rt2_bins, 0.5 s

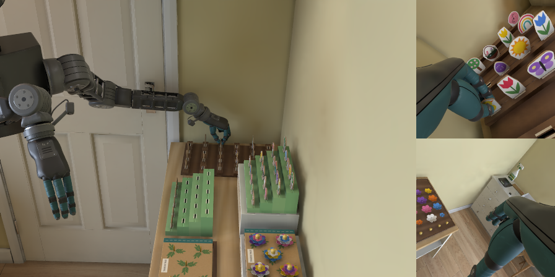R 611 69 463, 0 0 -100, 100 0 0, 96, tips 15 -12 123, 21 106 124, 4 106 125, -13 107 122. L 2 839 50, -7 18 -98, -53 -84 -12, 0, tips 15 -38 124, 24 -53 126, 6 -54 125, -10 -40 66. Base. Camera 1518 -62 1151, -74 41 -53, 48 88 1

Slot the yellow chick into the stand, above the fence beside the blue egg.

0 128 128 128 128 128 128 0 128 128 128 128 128 128 128 128 128 128 128 128 129 126 154 128 128 128 254 128 124 127 127 131 127 128 130 127 128 128 124 128 128 128
